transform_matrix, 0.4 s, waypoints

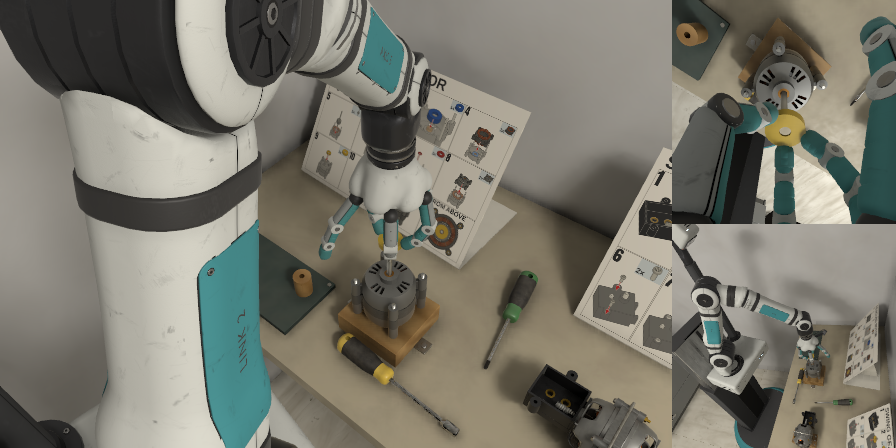R 432 221 221, 0 0 -100, -9 -100 0, 30, tips 0 -22 147, 90 -29 145, 13 20 146, -13 19 147, -90 -29 145. Base. Camera 70 -178 817, 39 57 -73, 79 -61 -6
matrix: 0.996 -0.086 0.002 0.432 -0.086 -0.996 0.000 0.221 0.002 0.000 -1.000 0.221; gripper: 0.030; thumb: 0.000 -0.022 0.147; index: 0.090 -0.029 0.145; middle: 0.013 0.020 0.146; ring: -0.013 0.019 0.147; little: -0.090 -0.029 0.145
base: 0.000 0.000 0.000

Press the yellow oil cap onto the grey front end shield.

matrix: 0.996 -0.087 0.002 0.432 -0.087 -0.996 0.000 0.222 0.002 0.000 -1.000 0.198; gripper: 0.015; thumb: 0.000 -0.015 0.144; index: 0.089 -0.029 0.145; middle: 0.010 0.015 0.144; ring: -0.010 0.014 0.144; little: -0.089 -0.029 0.145
